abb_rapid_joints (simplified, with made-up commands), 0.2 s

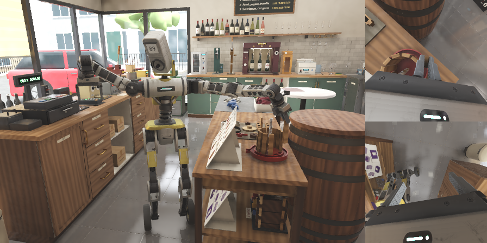R joints 19 121 -4 102 123 -99 8, 303 -453 376, 0 0 -100, 0 -100 0, 110. L joints 88 40 -60 21 -148 90 74, 534 631 233, -7 52 -85, 99 14 1, 11. Torso joints 426. Base. Camera 1791 -193 645, -94 17 -28, 18 98 -2
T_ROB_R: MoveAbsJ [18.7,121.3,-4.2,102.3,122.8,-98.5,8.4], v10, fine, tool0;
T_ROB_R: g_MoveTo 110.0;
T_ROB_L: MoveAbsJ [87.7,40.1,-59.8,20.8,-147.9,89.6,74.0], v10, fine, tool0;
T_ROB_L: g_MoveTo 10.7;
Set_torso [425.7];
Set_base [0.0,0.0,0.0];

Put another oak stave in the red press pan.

T_ROB_L: MoveAbsJ [85.4,36.9,-60.0,21.5,-147.5,89.9,78.4], v300, fine, tool0;
T_ROB_L: g_MoveTo 0.0;
Set_base [-0.1,-0.1,0.0];
